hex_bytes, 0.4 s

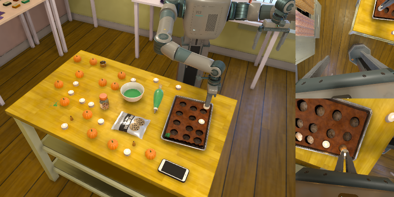R 372 997 965, 0 100 0, 19 0 98, 8. L 712 752 1194, 0 100 0, -100 0 7, 128. Base. Camera 1075, 1 71 71, 100 -2 0

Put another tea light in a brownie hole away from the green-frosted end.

8307D1862800800800F458007FC801800800800000800800800
